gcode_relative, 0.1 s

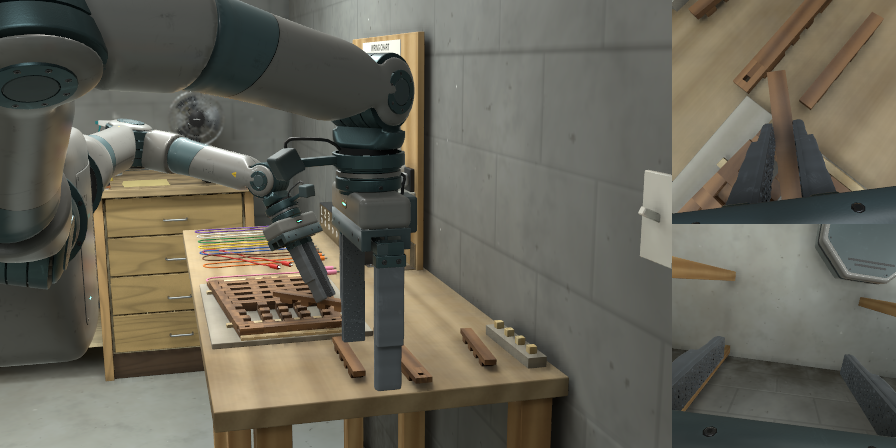R 429 -422 263, 0 0 -100, 0 100 0, 128. L 539 389 92, 37 -35 -86, -69 -72 0, 21. Base. Camera 235 -1193 550, 20 96 -19, 98 -21 -1

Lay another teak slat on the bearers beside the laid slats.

T2 G91 G1 X-8.2 Y25.4 Z-0.5 A0.1 B0.4 C5.9 S0.0
